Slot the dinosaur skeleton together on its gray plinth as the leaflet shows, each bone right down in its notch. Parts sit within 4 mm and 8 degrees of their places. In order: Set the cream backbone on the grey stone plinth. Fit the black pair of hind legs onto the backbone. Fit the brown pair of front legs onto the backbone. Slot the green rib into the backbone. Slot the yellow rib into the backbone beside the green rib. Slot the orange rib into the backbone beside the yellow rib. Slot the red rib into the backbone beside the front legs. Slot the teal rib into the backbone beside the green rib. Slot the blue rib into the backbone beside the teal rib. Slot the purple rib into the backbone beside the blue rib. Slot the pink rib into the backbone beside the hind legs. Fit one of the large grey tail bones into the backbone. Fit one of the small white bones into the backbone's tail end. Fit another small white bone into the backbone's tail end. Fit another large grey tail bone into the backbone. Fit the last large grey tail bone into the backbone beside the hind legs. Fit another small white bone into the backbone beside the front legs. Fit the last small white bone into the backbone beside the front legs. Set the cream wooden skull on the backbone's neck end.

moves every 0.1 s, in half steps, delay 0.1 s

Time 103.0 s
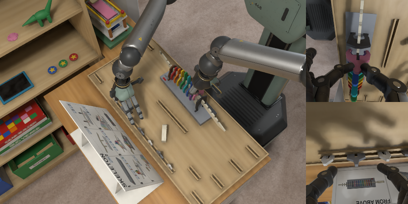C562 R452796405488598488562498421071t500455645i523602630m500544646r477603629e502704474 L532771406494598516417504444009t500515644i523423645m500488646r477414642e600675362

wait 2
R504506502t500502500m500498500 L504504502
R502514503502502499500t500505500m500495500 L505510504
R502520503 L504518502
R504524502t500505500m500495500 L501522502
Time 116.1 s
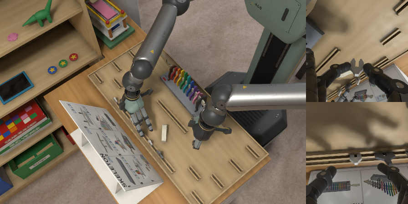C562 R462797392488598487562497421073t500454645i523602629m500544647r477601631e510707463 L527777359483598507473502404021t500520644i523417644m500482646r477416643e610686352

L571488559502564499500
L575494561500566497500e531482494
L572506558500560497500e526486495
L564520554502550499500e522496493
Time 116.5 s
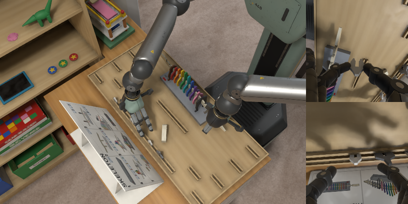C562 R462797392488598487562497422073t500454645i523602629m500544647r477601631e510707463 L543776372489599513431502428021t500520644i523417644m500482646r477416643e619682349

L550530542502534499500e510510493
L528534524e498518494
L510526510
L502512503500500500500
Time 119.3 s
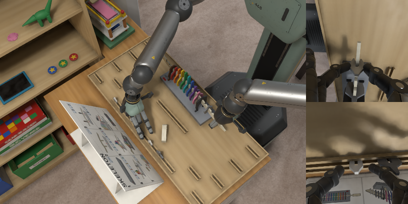C562 R462804392489599488561498421042t500468645i523602629m500528647r477600631e513712460 L552790379492599515418502443021t500520644i523417644m500482646r477416643e621687346

R504506505t500505500m500495500 L500508503
R504502505t500505500m500495500 L501508504
Rt500505500m500495500 L501506504
Rt500505500m500495500
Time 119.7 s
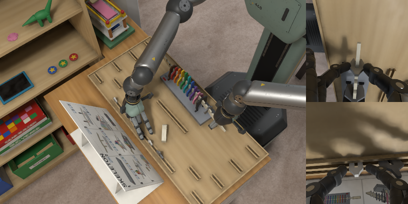C562 R462805392488599488561498421031t500474645i523602629m500522647r477600631e513713460 L551792379492599515418502443021t500520644i523417644m500482646r477416643e620689346

Rt500505500m500495500 L500500503
Rt500505500m500495500
Rt500501500m500499500
Rt500505498i500499501m500492497r500501499
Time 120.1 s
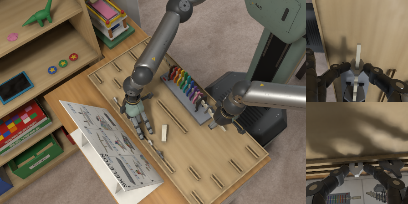C562 R462805392488599488561498421023t500478645i523602629m500519647r477600631e513714460 L551792379492599515418502443021t500520644i523417644m500482646r477416643e620689346

Rt500510496i500496504m500484493r500498502 L501498502
R506498508t500513495i500493506m500480491r500494504
Ri500492506m500481492r500493506
Ri500493505r500493505
Rt500512496i500494505r500493504
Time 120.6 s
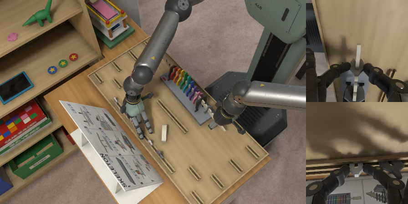C562 R462805392488599488561498421021t500479645i523597634m500517646r477595635e512713461 L551792379492599515418502443021t500520644i523417644m500482646r477416643e620689346

Ri500493504r500493504
R505494504i500493504r500493504 Lt500490497i500495497m500516494r500495497
R508474504i500494504r500493504 Lt500496499i500498499m500506498r500498499
R514448505500496500500i500493504r500493504 L501498502501498502500t500501500i500500501m500499500r500501500
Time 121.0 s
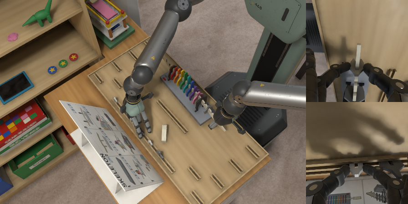C562 R462805392488599488561498421021t500479645i523588640m500517646r477587640e512713461 L551792379492599515418502443021t500520644i523417644m500482646r477416643e620689346

R539426505500480500500i500493503r500494503e471432535 Lr500501501
R574414501499462498500i500497502r500495502 Lt500501500
R598416500500448500500i500497501 Lt500501500i500502501m500500499r500502502
R613432496500440500500i500497501 L501496502t500503500i500497499m500497500r500496498
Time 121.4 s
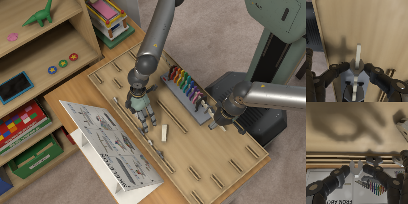C562 R470790392490599486572497431021t500479645i523581644m500517646r477580644e506699469 L551792379491598516418502443024t500521645i523418644m500480647r477416643e621689346

R616446494502436499500i500498500 L504474495t500508500i500492495m500493500r500492495
R621454493502434499500i500498501 L506446485499496498500t500511500i500487492m500490500r500486491
R619464494500434497500 L515430461497474500500t500512500m500489500r500490493
R621468493500432497500e520464493 L524426433497448500500t500512500i500490493m500488500r500489491e565472493
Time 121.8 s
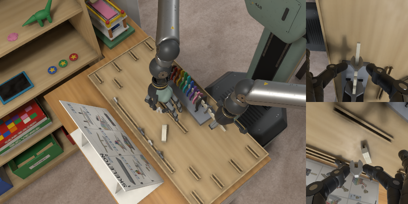C562 R495778390497599483596498471021t500479645i523579645m500517646r477578645e505686475 L552787378492598515419502442036t500527645i523412640m500474646r477410640e623686346

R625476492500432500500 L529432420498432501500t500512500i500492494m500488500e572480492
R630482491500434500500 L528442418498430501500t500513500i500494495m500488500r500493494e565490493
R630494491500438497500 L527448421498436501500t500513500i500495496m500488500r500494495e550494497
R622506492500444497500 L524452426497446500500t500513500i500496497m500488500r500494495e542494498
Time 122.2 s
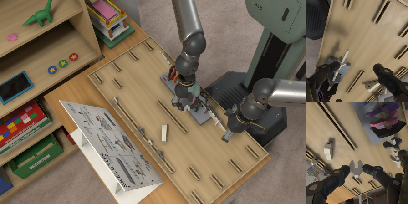C562 R523772389506599484598498522021t500479645i523578645m500517646r477578645e510679472 L558773361485598509453501412062t500540645i523401633m500461646r477403634e639682344

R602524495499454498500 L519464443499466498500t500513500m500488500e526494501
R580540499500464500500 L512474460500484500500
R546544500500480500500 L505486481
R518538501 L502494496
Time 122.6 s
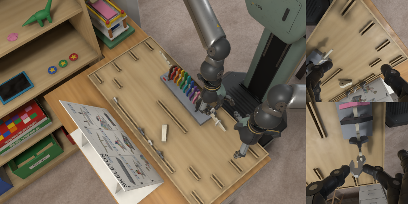C562 R545777387512599487584497554021t500479645i523578645m500517646r477578645e516680465 L562765348483598505479501402089t500554645i523398630m500447647r477398630e647681344

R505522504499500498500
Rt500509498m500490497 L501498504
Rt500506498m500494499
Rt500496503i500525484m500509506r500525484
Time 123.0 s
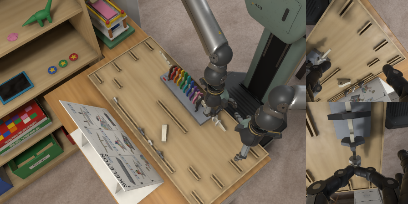C562 R548783387512598488582497557000t500488642i523578645m500502640r477578645e516683463 L562764347483598504479501402093t500556645i523398629m500446647r477398630e647681344

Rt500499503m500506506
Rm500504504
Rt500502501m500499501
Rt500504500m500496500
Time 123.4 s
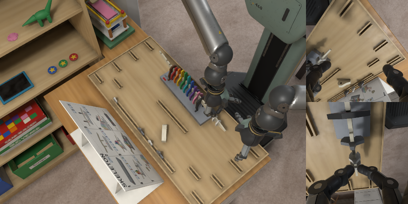C562 R548782387512598487582497557004t500487645i523600632m500508646r477600631e516683463 L562764347483598504479501402093t500556645i523398629m500446647r477398629e647681344

Rt500498500m500506500
Rt500494500m500510500
Rt500490500m500514500
Rt500488500m500513500
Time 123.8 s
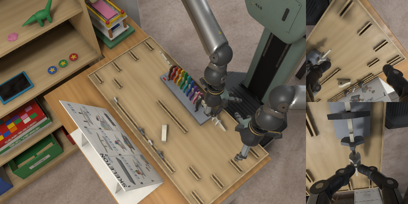C562 R548782387512598487582497557006t500487645i523602630m500510646r477603629e516683463 L562764347483598504479501402093t500556645i523398629m500446647r477398629e647681344

Rt500487500m500513500
Rt500487500m500512500
Rt500489500m500510500
hold
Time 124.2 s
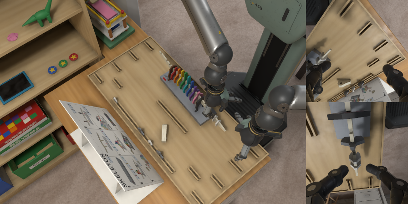C562 R548782387512598487582497557034t500474645i523602630m500525646r477603629e516683463 L562764347483598504479501402093t500556645i523398629m500446647r477398629e647681344

hold
hold
hold
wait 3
R498498501
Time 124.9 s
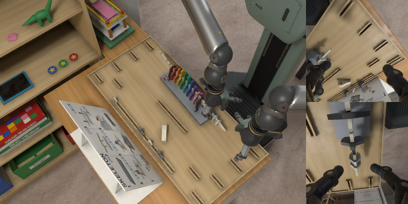C562 R548782387512598487582497557047t500467645i523602630m500532646r477603629e516683463 L562764347483598504479501402093t500556645i523398629m500446647r477398629e647681344

hold
hold
hold
R498512501t500503500m500498500
R497524500t500505500m500495500
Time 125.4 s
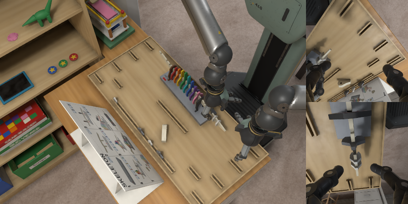C562 R547782387512598487582497557047t500467645i523602630m500532646r477603629e516683463 L562764347483598504479501402093t500556645i523398629m500446647r477398629e647681344

R498530501
R498530501t500505500m500495500
R500524503t500505500m500496500
R501516504t500505500m500496500
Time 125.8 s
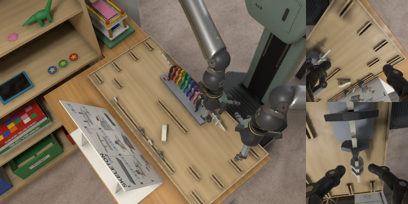C562 R547789386513598488582497557039t500471645i523602630m500527646r477603629e516687461 L562764347483598504479501402093t500556645i523398629m500446647r477398629e647681344

R502506503t500505500m500496500
Rt500505500m500496500
Rt500505500m500496500
R500498503t500505500m500496500
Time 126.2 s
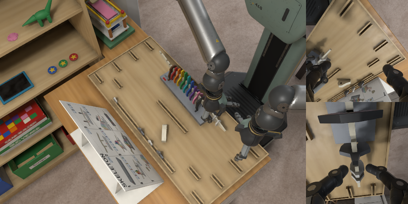C562 R547791387512598487582497557029t500476645i523602630m500523646r477603629e516688461 L562764347483598504479501402093t500556645i523398629m500446647r477398629e647681344

Rt500505500m500496500
Rt500501500m500499500
Rt500505498i500499501m500492497r500498502
R500500503t500509496i500496503m500485494r500494505
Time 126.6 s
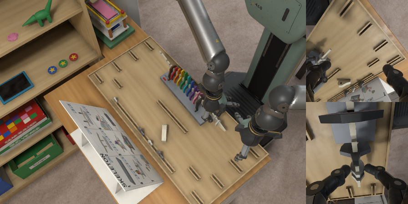C562 R547791387513598487582497557024t500479645i523602630m500521647r477603629e516688461 L562764347483598504479501402093t500556645i523398629m500446647r477398629e647681344

Rt500512495i500493506m500481492
Ri500493505m500482493r500494505
R502500503t500512496i500494505m500481493r500494505
Ri500494505r500494505
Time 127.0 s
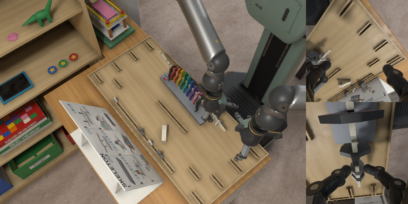C562 R547791386512598487582497557021t500481644i523595635m500519646r477597634e516689461 L562764347483598504479501402093t500556645i523398629m500446647r477398629e647681344

R501500504498498501500i500493504r500493505
R500498503i500495504
R500498503500500500500i500496503
Ri500494503r500497502
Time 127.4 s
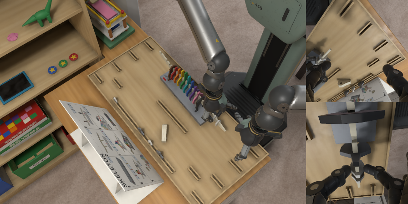C562 R547791387512598487582497557021t500481644i523589640m500519646r477589640e516689461 L562764347483598504479501402093t500556645i523398629m500446647r477398629e647681344

Rt500508497i500496502m500487496r500498501
R501498502501500502500t500502499i500501499m500496499r500499500
Rt500499500i500505497m500501500r500501499
hold
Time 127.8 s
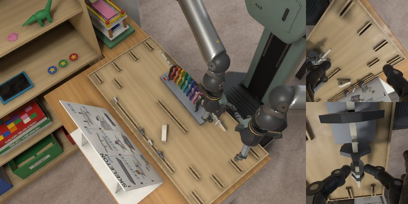C562 R547791386512599488582497557022t500480644i523586641m500520646r477587641e516688460 L562764347483598504479501402093t500556645i523398629m500446647r477398629e647681344

Rt500499500r500502499
Rt500499500m500501500
R500494503t500496500m500503500
R500470503t500491500i500505496m500508500r500505497
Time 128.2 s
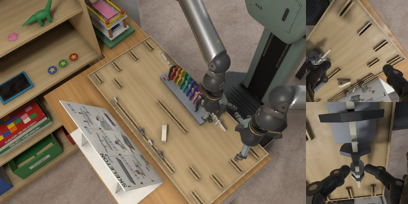C562 R547791387512599488582497557025t500479645i523589640m500521646r477589640e516688460 L562764347483598504479501402093t500556645i523398629m500446647r477398629e647681344

R492442503499506498500t500488500i500509493m500511500r500509494
R474418502497524500500t500487500i500511492m500512500r500509493
R447410500496540498500t500487500i500509493m500512500
R416432496496552498500t500489500i500506495m500510500r500507494e483474533
